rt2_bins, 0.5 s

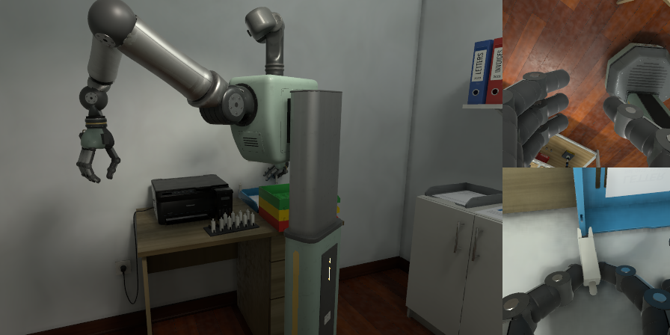R 567 -766 122, 48 -19 -86, 48 88 7, 6, tips 0 -9 142, 23 78 145, 0 15 146, -23 78 145. L 375 466 372, -1 0 -100, 0 -100 0, 31, tips 0 25 145, 23 -23 146, 0 -24 147, -23 -23 146. Base. Camera -594 919 582, 62 -76 -19, -78 -63 -1

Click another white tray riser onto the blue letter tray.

0 128 127 120 130 128 130 255 128 128 128 128 128 128 128 128 128 128 128 128 128 128 128 128 128 128 193 128 128 128 128 128 128 128 128 128 128 128 128 128 128 128
